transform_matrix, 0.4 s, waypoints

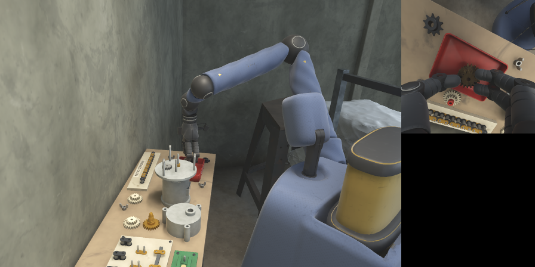R 607 -23 66, 0 0 -100, -88 47 0, 24, tips 0 -26 159, 15 21 161, -15 21 160. Base. Camera -308 811 695, 66 -65 -38, -69 -72 4
matrix: -0.473 -0.881 0.003 0.607 -0.881 0.473 -0.004 -0.023 0.002 -0.005 -1.000 0.066; gripper: 0.024; thumb: 0.000 -0.026 0.159; index: 0.015 0.021 0.161; middle: -0.015 0.021 0.160
base: 0.000 0.000 0.000

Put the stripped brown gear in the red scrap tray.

matrix: -0.473 -0.881 0.004 0.606 -0.881 0.473 -0.003 -0.022 0.001 -0.005 -1.000 0.055; gripper: 0.010; thumb: 0.000 -0.020 0.156; index: 0.015 0.017 0.158; middle: -0.015 0.017 0.158
